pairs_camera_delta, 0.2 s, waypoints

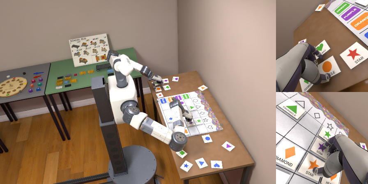R 368 229 1948, -1 79 62, 99 -9 13, 39, tips 15 9 125, 15 84 126, 6 43 74, -9 40 66, -21 39 59. L 190 -47 2330, 11 77 63, -98 19 -6, 32, tips 15 -14 125, 15 -79 125, 6 -43 74, -10 -40 66, -21 -40 59. Base. Camera 1474, -11 -77 -63

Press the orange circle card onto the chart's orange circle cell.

R: position x=+1 y=+0 z=+0 rotation rx=+0.0 ry=-0.1 rz=+0.0 thumb thumb_x=+0 thumb_y=+0 thumb_z=+0 index index_x=+0 index_y=+0 index_z=+0 middle middle_x=+0 middle_y=+0 middle_z=+0 ring ring_x=+0 ring_y=+0 ring_z=+0 little little_x=+0 little_y=+0 little_z=-1 | L: position x=+0 y=+0 z=+0 grip=-1 thumb thumb_x=+0 thumb_y=+0 thumb_z=+0 index index_x=+0 index_y=+0 index_z=+0 middle middle_x=+0 middle_y=+0 middle_z=+0 ring ring_x=+0 ring_y=+0 ring_z=+0 little little_x=+0 little_y=+1 little_z=+1 | base forward=+0 left=+0 turn_left=+0.0
